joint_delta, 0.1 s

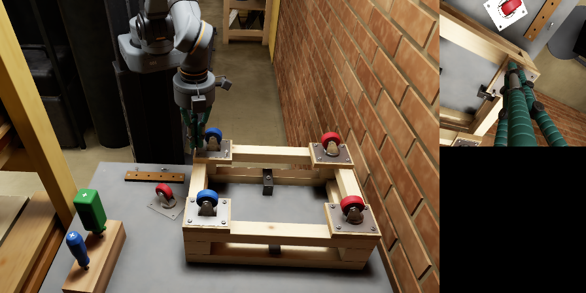R joints 5 -3 28 103 -16 57 25, 580 -30 199, -1 -1 -100, -67 -74 1, 9. Torso joints 749. Base. Camera 1233 -269 775, -69 33 -65, 42 91 1

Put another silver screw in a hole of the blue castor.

R494499508509509477512491 B500500500
